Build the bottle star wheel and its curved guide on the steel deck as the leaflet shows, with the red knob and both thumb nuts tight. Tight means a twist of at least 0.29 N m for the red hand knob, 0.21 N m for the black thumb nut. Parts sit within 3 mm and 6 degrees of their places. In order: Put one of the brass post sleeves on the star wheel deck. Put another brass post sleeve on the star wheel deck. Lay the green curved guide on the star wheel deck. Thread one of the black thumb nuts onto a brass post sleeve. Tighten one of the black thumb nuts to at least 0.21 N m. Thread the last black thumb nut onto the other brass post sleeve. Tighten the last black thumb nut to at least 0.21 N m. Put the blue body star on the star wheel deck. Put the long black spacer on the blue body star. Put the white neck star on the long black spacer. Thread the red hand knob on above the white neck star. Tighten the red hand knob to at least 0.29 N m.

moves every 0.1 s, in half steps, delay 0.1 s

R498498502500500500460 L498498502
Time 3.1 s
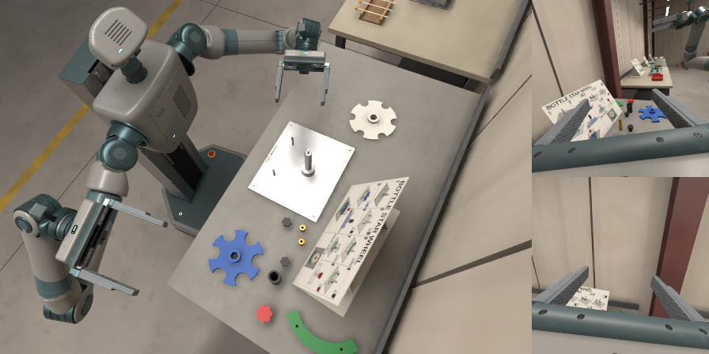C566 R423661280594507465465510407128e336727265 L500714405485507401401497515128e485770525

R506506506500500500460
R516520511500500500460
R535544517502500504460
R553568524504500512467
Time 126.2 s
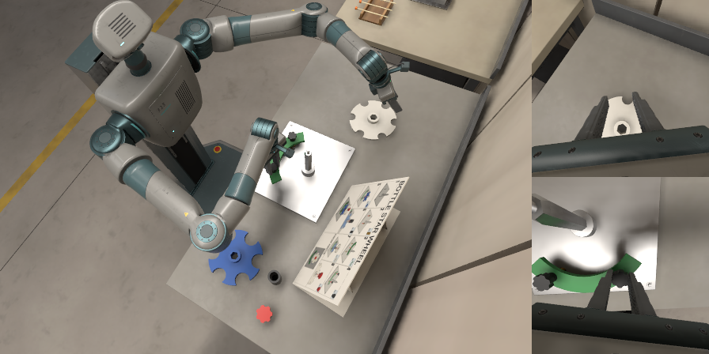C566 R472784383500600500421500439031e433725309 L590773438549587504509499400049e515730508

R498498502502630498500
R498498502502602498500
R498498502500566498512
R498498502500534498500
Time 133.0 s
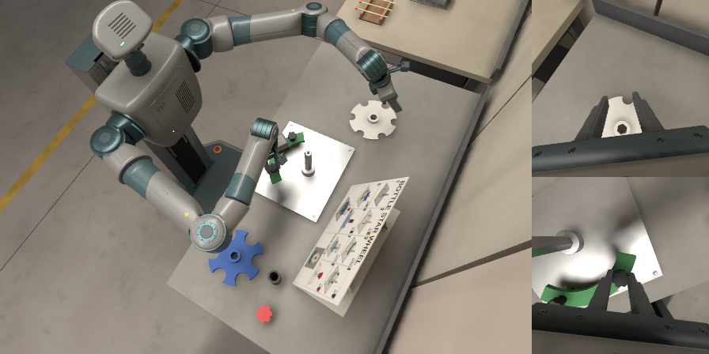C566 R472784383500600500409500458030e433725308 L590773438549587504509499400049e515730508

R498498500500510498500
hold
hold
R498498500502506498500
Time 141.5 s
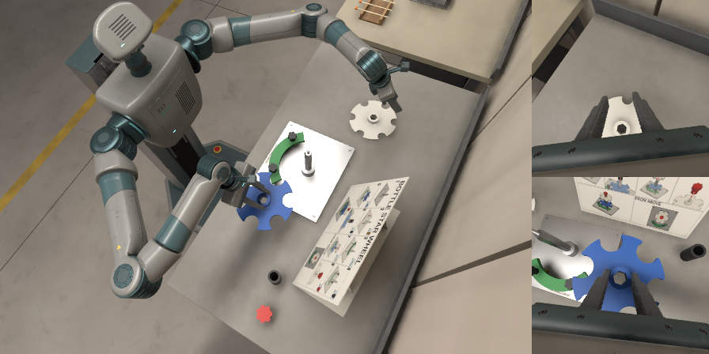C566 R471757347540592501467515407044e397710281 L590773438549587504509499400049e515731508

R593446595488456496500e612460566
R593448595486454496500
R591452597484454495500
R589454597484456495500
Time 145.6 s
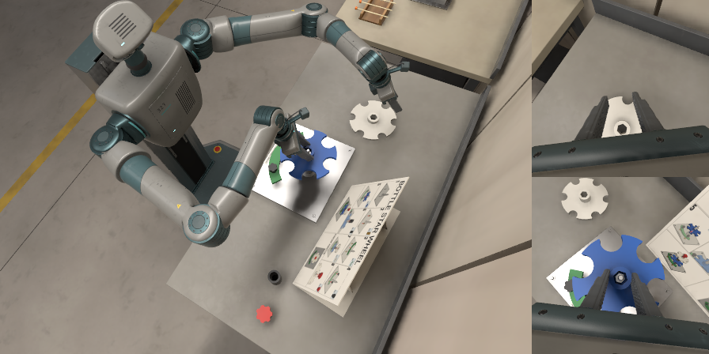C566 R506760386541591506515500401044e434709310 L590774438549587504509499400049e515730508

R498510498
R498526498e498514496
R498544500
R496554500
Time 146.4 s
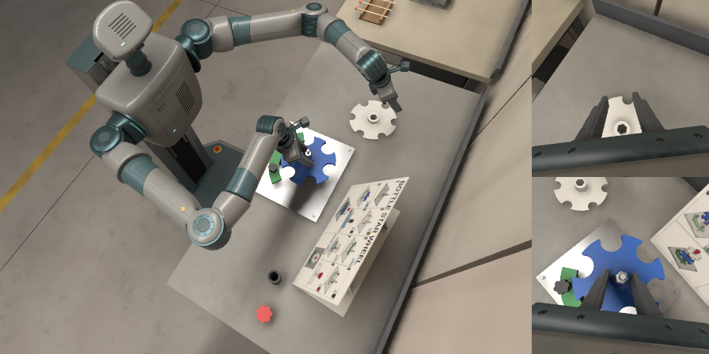C566 R506775386541591506515500401044e434718309 L590774438549587504509499400049e515730508

R496558500
R496550498
R498536498
R498526500500500500518
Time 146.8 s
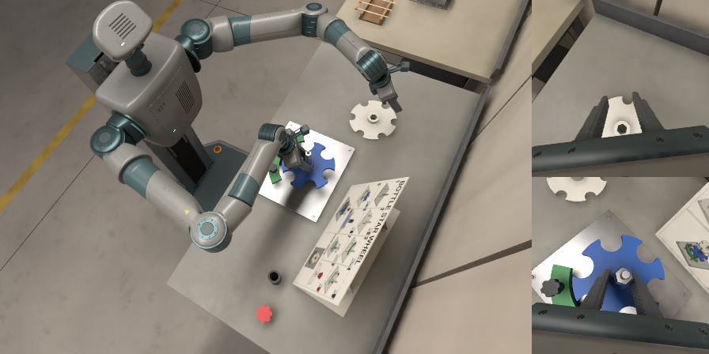C566 R506784385541591507515500401044e433724309 L590774438549587504509499400049e515730508

hold
R496506500
hold
hold
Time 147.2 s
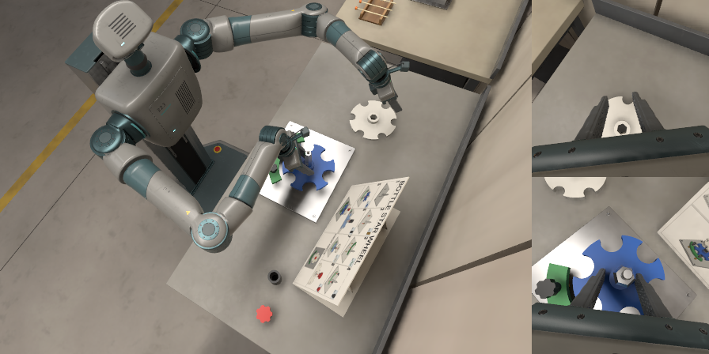C566 R506786386541591507515500401062e433725309 L590773438549587504509499400049e515730508

hold
hold
R498480500
R498458500
R498426500
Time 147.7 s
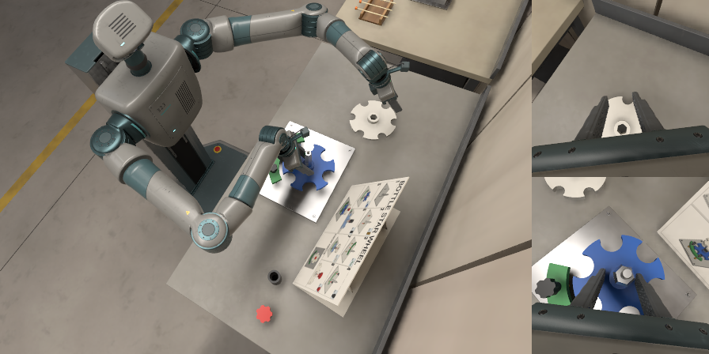C566 R506784386541591507515500401062e433724309 L590774438549587504509499400049e515730508

R498400500500500500505e504434502 Le502502492
R496378500
R496366500
R494360496500502500500
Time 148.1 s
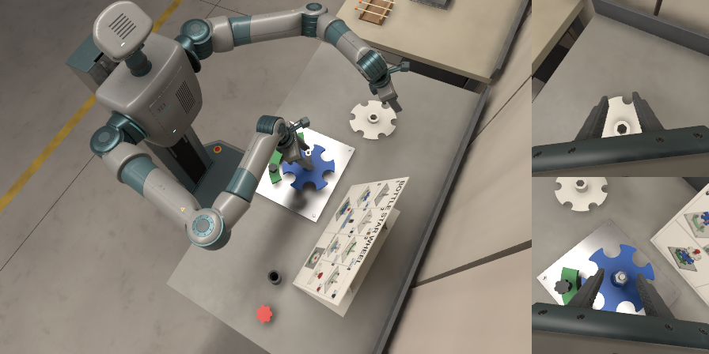C566 R506766386541591507515500401067e434712309 L590774438549587504509499400049e515730508

R491368484500504500500
R480408447500508500500
R469454409500510500500
R460498381500514500500
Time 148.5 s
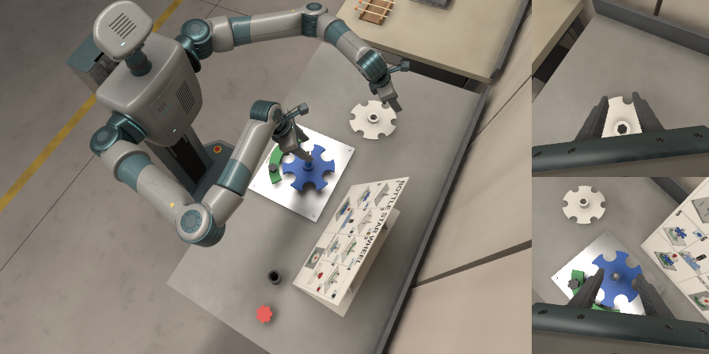C566 R503749376541591505511500401067e429703306 L590774438549587504509499400049e515730508

R456522369500518500500
R454536368500520500500e412524423
R456538369498522500500e412524429
R456538369498522500500
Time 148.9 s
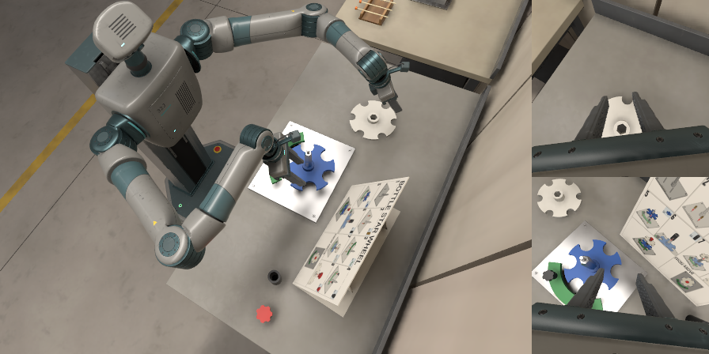C566 R497754357542591501501500400067e415706292 L590774438549587504509499400049e515731508

R454538366498522500500
R454538364498524500500
R454536364500524500500
R454534366500524498500
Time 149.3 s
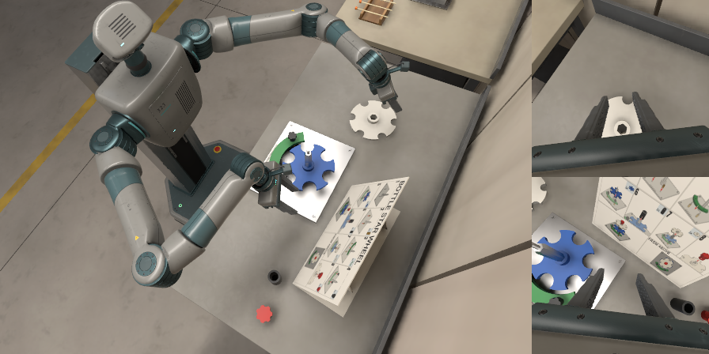C566 R490760335542591495488500401067e399711283 L590773438549587504509499400049e515730508

R454530366498524498500e401522457
R454530366498524498500
R454528364498522498500
R454528366498522498500
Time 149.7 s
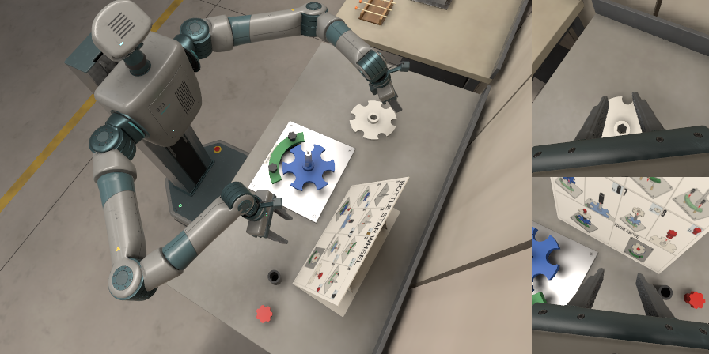C566 R483765313542590489475500403067e383715276 L590773438549587504509499400049e515730508

R456528371498520496500
R460528381498518496500
R463532395500514498500
R471534417500512498500
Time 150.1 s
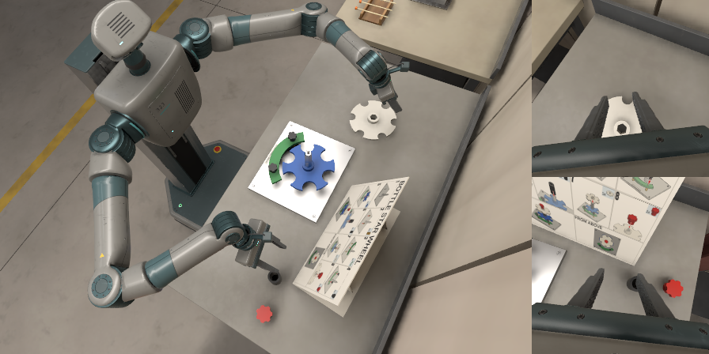C566 R477771293542589485465500406067e369719273 L590773438549587504509499400049e515730508

R478536439
R485534462498506498500
R493528480
Re500504500
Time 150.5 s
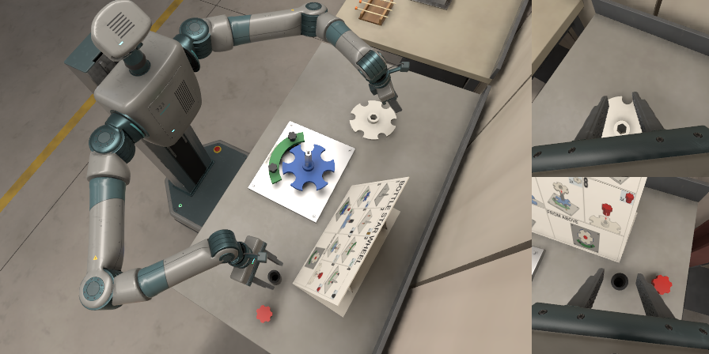C566 R474777285542589483462500408067e364722272 L590773438549587504509499400049e515730508

hold
hold
R498498502
hold
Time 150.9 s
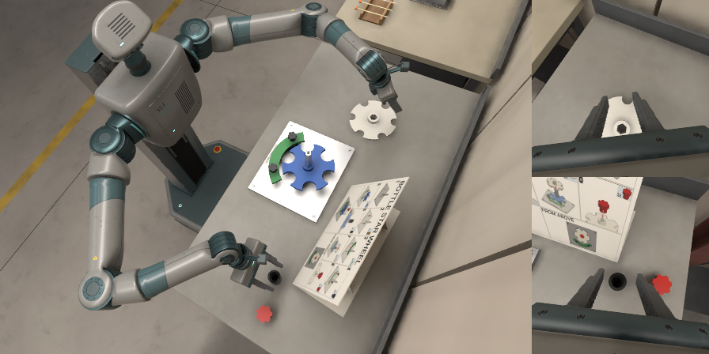C566 R474778284542589482462500408067e364721272 L590773438549587504509499400049e515730508

hold
hold
hold
R500498504
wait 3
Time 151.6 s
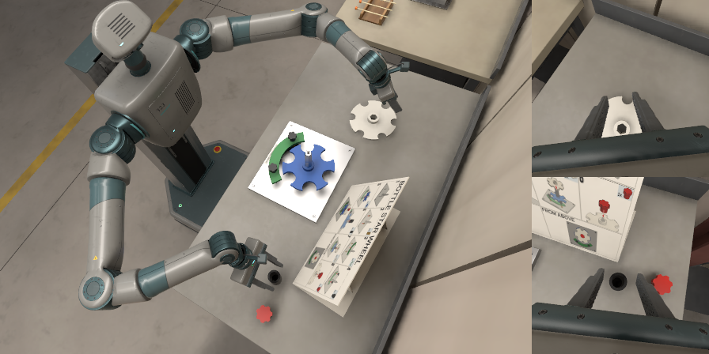C566 R474778285542589482462500408067e364721272 L590773438549587504509499400049e515730508

hold
R498524504
R498548504
R496568504
R498568502
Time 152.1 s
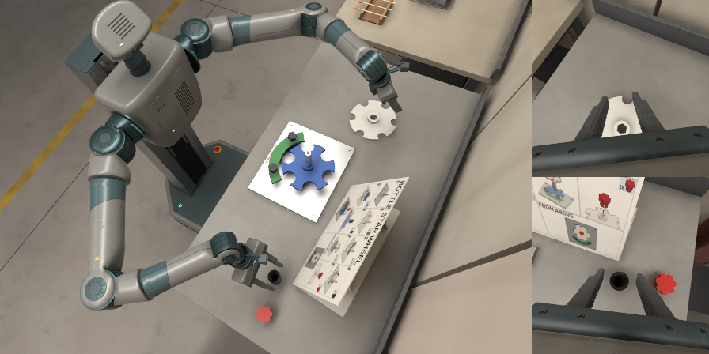C566 R474784285542589482462500408067e364724272 L590773438549587504509499400049e515730508

R498556502500500500500
R498538502
R498520502
hold
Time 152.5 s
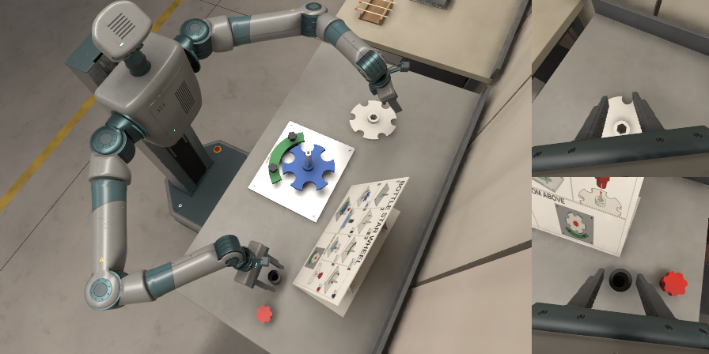C566 R474792285542589482462500408067e364728273 L590773438549587504509499400049e515730508

R498502502
R498500502500500500460
R498498502500500500460
R498498502500500500460
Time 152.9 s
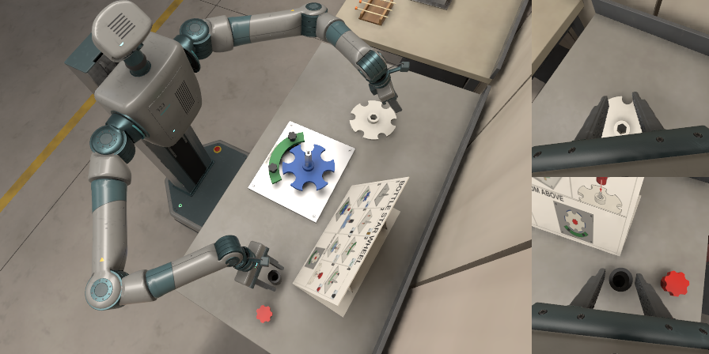C566 R474792285542589482462500408041e364728273 L590773438549587504509499400049e515730508

R498498500500500500490
R498498500500500500490
R498498500500500500490
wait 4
R500480502
R500462504e506478498
R505434518500498500500
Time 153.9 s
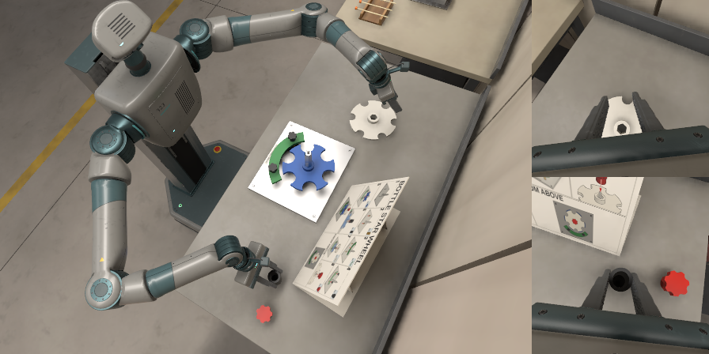C566 R474790285542589483462500408041e364727273 L590773438549587504509500400049e515730508

R511418536500494502500
R522418569500490502500
R529426595500486502500
R536438613500484502500
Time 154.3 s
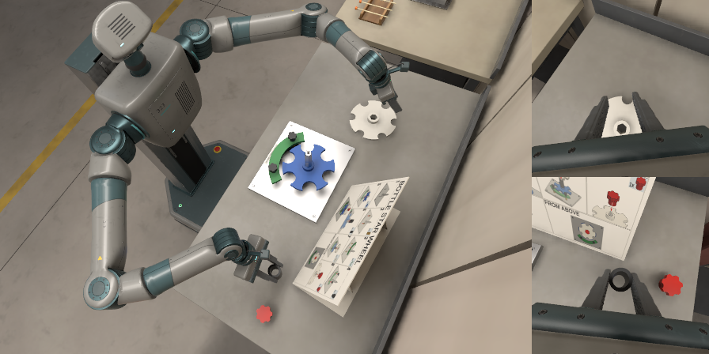C566 R476779292542589484465500406041e370721273 L590773438549587504509499400049e515730508

R540444621502482502500e587474519 Le500502496
R540448627502480502500e591472521
R540450627500480500500e593474527
R540450629500478500500e595474531 Le500502496
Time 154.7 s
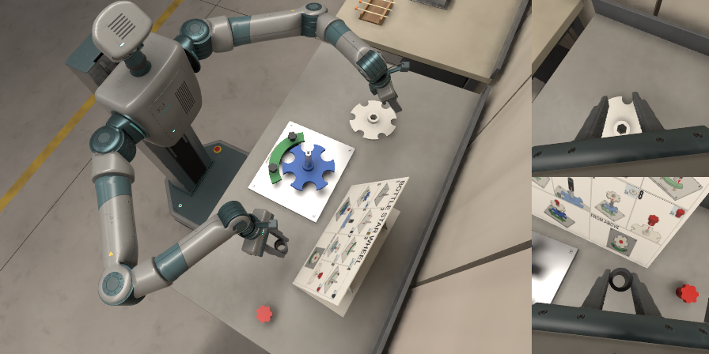C566 R483770312542590489475500403041e384717276 L590773438549587504509499400049e515730508

R540448627500478500500e597472537
R540448625502478500500e595468541
R540446625502478500500
R538444625502476500500
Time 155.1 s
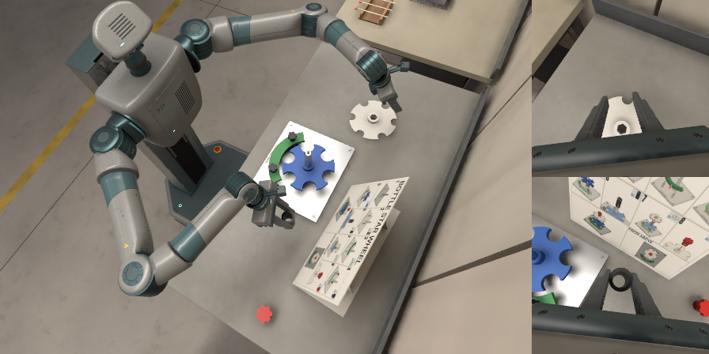C566 R490762332543590494487500401041e399712282 L590774438549587504509499400049e515731508

R538444625500476500500
R538442625500478498500
R538442623500478498500
R538440621502480498500
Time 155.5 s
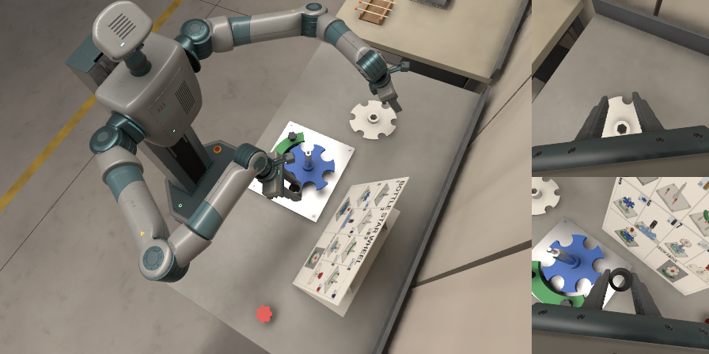C566 R497753353543590500500500400041e414706292 L590773438549587504509499400049e515730508

R538442621502480498500
R536446619500482496500e576460574
R534452615500484496500
R529476601500486496500
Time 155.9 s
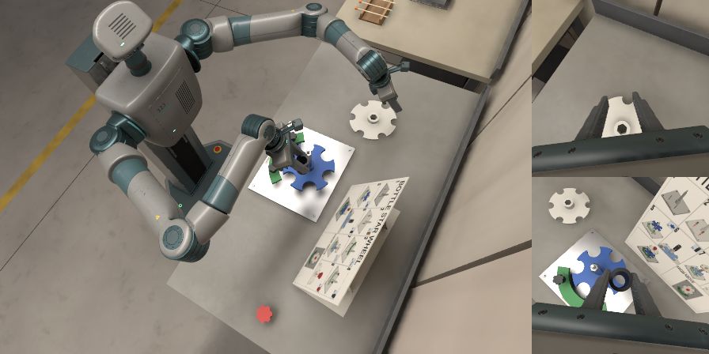C566 R503744373544590505510500401041e427699304 L590774438549587504509499400049e515731508

R523500581502490498500
R514528550
R505542522
R500542506500498498500
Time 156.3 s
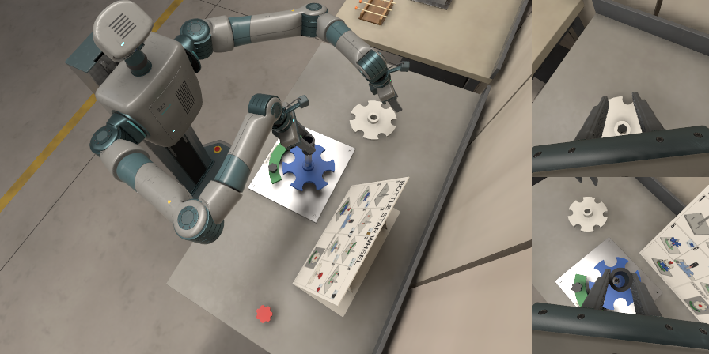C566 R508745386544589507516500401041e433700310 L590774438549587504509499400049e515731508

R498532500
R496518500
R496508500500500500500
hold
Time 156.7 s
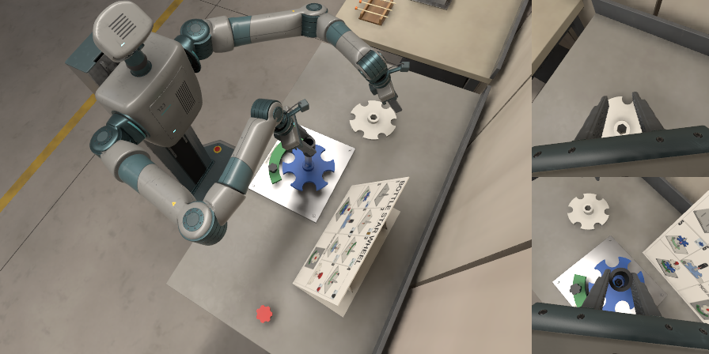C566 R508750386545589508516500401041e433703310 L590773438549587504509499400049e515731508

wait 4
R496498498
hold
hold
R494498498
R492500498
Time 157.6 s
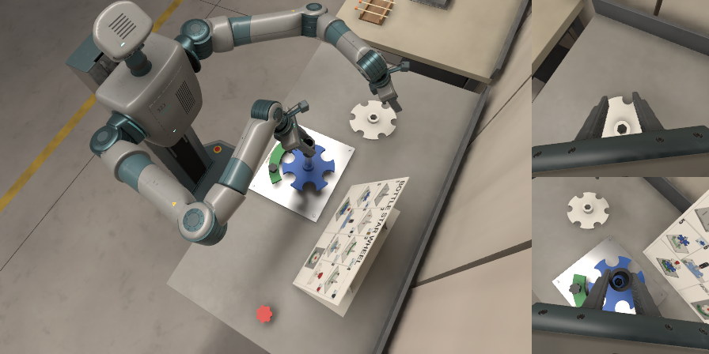C566 R507751386545589508516500401041e433704309 L590774438549587504509499400049e515731508

R492502498
R492506500
R494508500
R496510500
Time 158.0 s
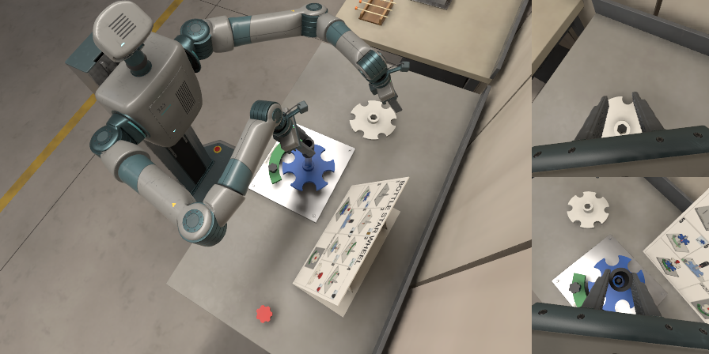C566 R507752386545589508516500401041e433704309 L590773438549587504509499400049e515731508

R498510500
R498510500
R498510500
R496512500
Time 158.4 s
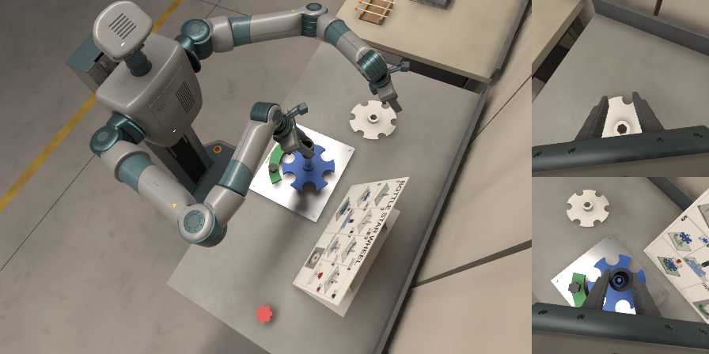C566 R507753386545589508516500401041e433705309 L590774438549587504509499400049e515731508

R496510498
hold
hold
hold
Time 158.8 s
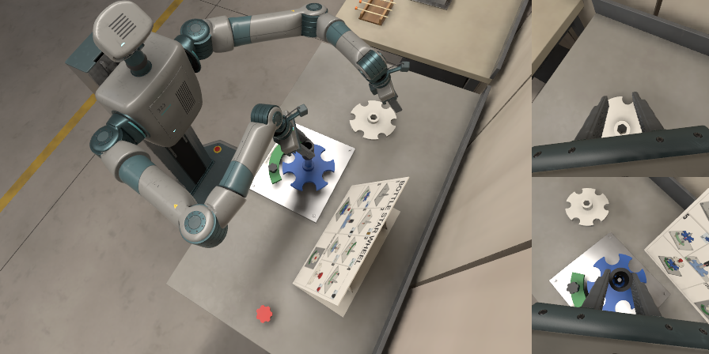C566 R507755386545589508516500401041e433707309 L590774438549587504509499400049e515731508

hold
R498510500
R498526500
R498544500
R498552500
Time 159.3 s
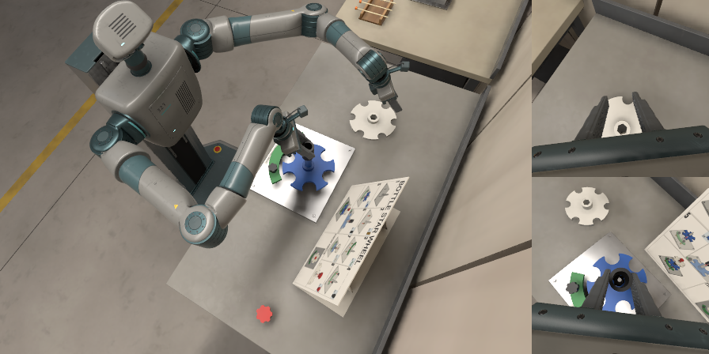C566 R507759386545589507516500401041e433709309 L590773438549587504509499400049e515731508

R496558500
R496560500
R496554500
R498546500
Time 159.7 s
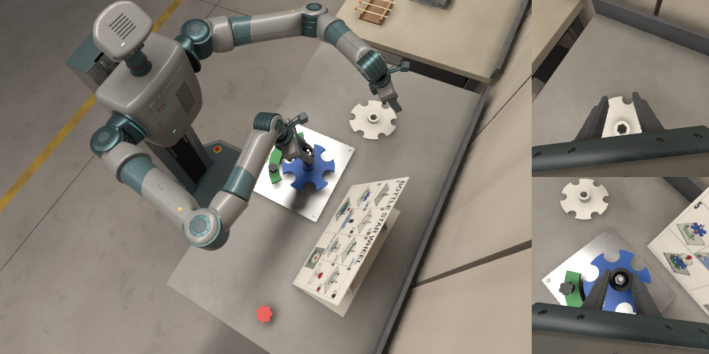C566 R507768386545589507516500401041e433715308 L590773438549587504509499400049e515731508

R498534500
R496526500498500500517
R496514500
hold
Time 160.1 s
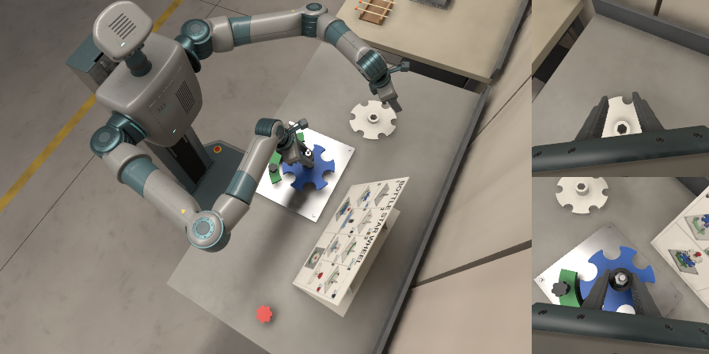C566 R507774386545589507516500401057e433719308 L590773438549587504509499400049e515731508

hold
hold
hold
R498478500e500486498 L488506500500510502520
R498456500e500470500 L476514501502522504500
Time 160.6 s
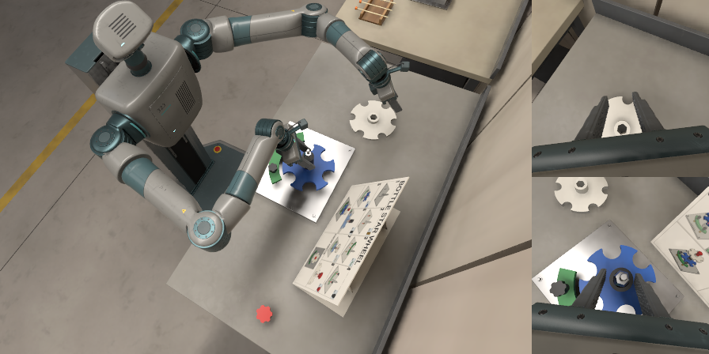C566 R507774386545589507516499401058e433718308 L590774438549587504509499400049e515731508

R498422500e502450504 L464524503502540506500
R494400496e498438502 L454530501502556508500
R479394479500502500500e482438485 L448532502502568508500
R459406455502504502500e463444467 L444530500502574506500
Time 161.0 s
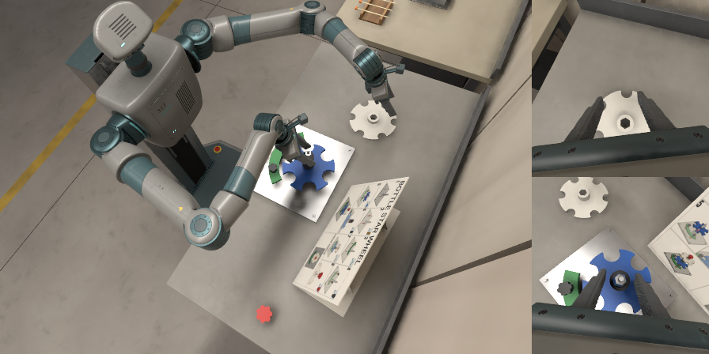C566 R506760385545589507516499401058e433709308 L583779439544589492481501402069e512732517

R440444422502510504500 L446528500500572504500
R431482396502516506500 L450526498498566502500
R428516380502522508500 L458526499498554500500
R432532372502526508500 L468526499498544498500
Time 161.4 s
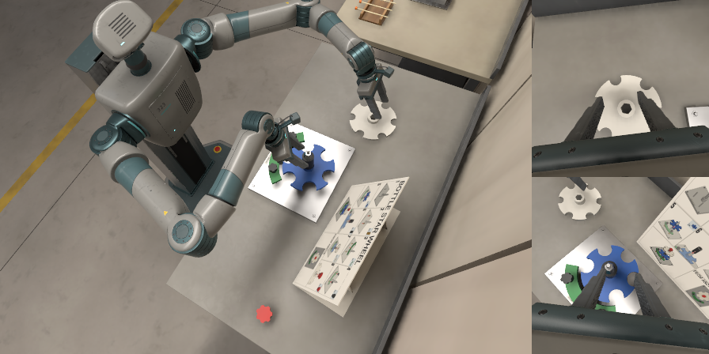C566 R498754373543590505510500401058e421706297 L576783439538590478448500414069e507734527

R440538368500530508500 L478524499498532498500
R446542366500532506500 L486518500498524498500
R450544366498532504500e408524441
R452546364498532502500
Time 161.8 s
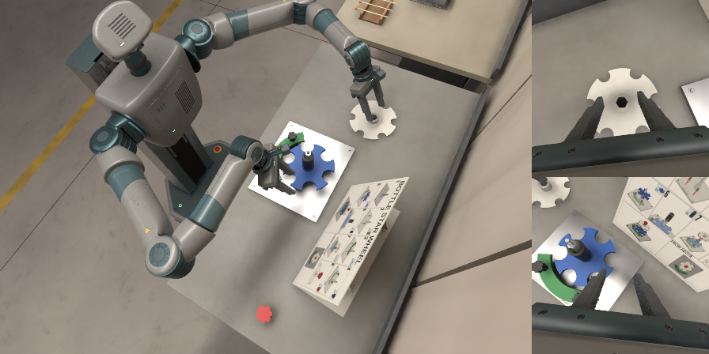C566 R489760351540592498493501400058e406711286 L573787439534589470434500425069e505735531

R454544364498530500500
R454544368498528498500
R454542378498526496500
R457536391498522496500
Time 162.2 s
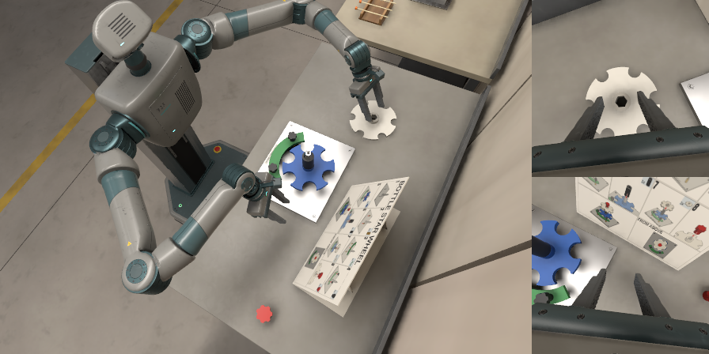C566 R481768329540591491477501403058e390716278 L573788439534589469432500426069e505735531

R463528409498516496500
R468522427498512496500e439510482 L498498500
R474516447
R481512463
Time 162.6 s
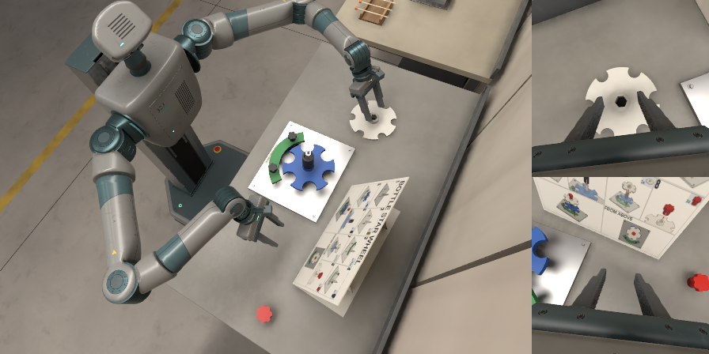C566 R475773314541590487468501405058e378718275 L573788438534589470432500426069e505736531

R489504480
hold
hold
R498500500
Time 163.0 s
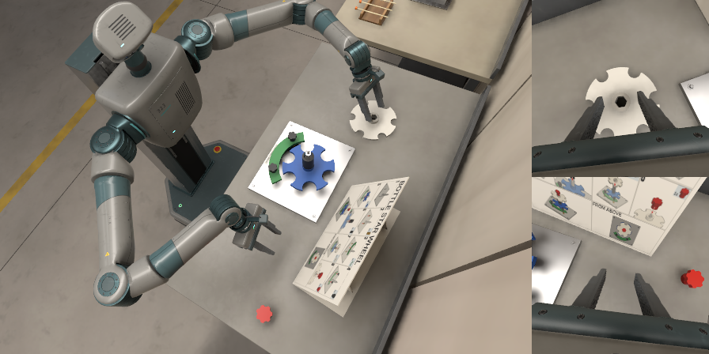C566 R474774311541590486467500406058e375718274 L573788438534589470432500426069e505736531

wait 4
R498498502
hold
R500498502
hold
hold
hold
L498514500e500498498
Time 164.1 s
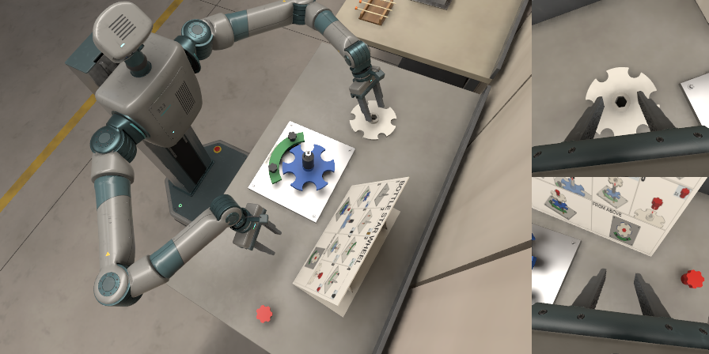C566 R474774311541590486467500406058e376719274 L573788438534589470432500426069e505736531

L498530500e500506496
L500540500
L500542500
L498534500
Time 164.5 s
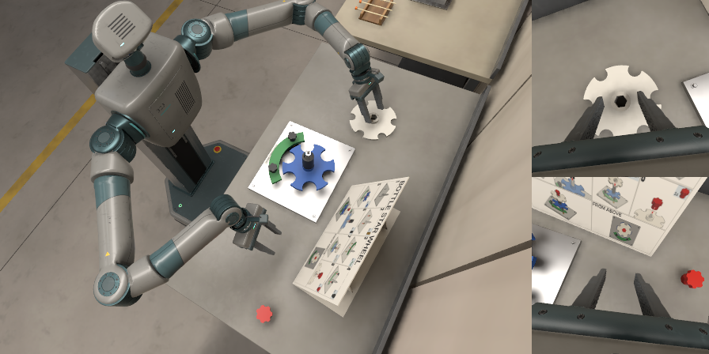C566 R474774311541590486467500406058e376718274 L573792438534589470432500426069e505737531

L498524500
hold
hold
hold
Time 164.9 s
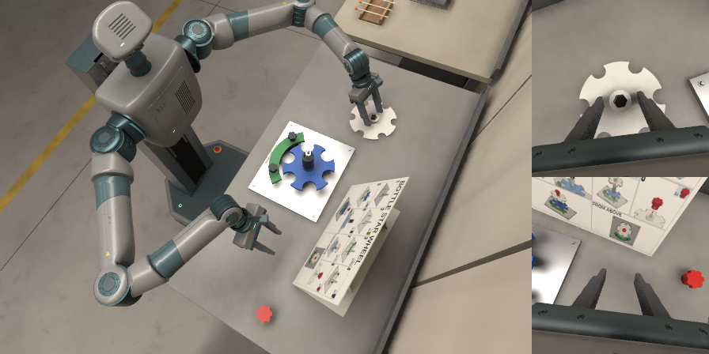C566 R474774311541590486467500406058e376718274 L573796438534589470432500426069e505738531

L498498500500502500460
L498498500500502500460
L498498500500500500460
L496498500500500500460
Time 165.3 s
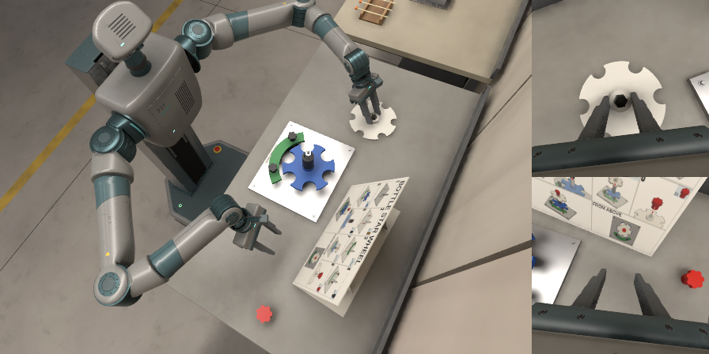C566 R474774311541590486467500406058e376718274 L573797438533589469432500427043e505738531

L498498500500500500490
L498498500500500500490
L498498500500500500490
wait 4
L498480502
L494458500
L474432489
L451414474
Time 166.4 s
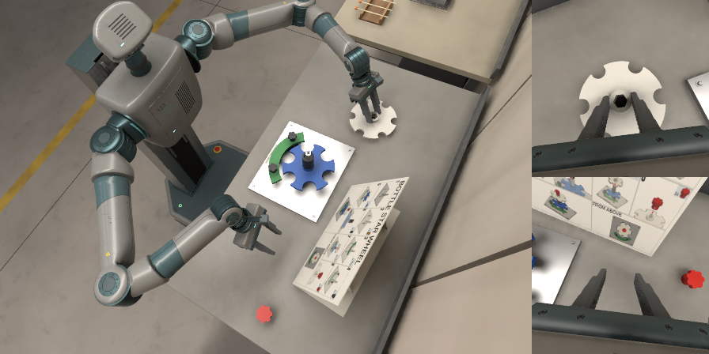C566 R474774311541590486467500406058e376718274 L572792438533589469432500427043e505737531

L427404460500506500500
R496498500 L416398447500512498500
L408400439500518498500
L404400433500524498500
